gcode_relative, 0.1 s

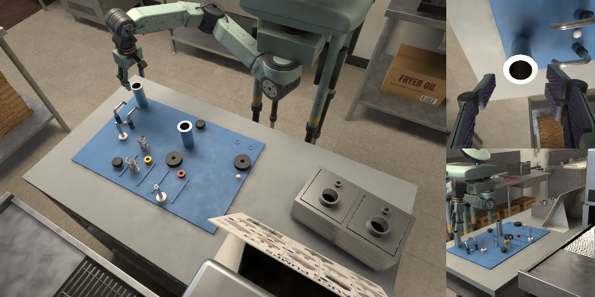R 473 -483 1046, -4 -20 -98, 98 -17 0, 65. Base. Camera 1031 275 1774, -49 -33 -81, -50 86 -5

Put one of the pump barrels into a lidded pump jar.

G91 G1 X-0.3 Y0.8 Z-6.3
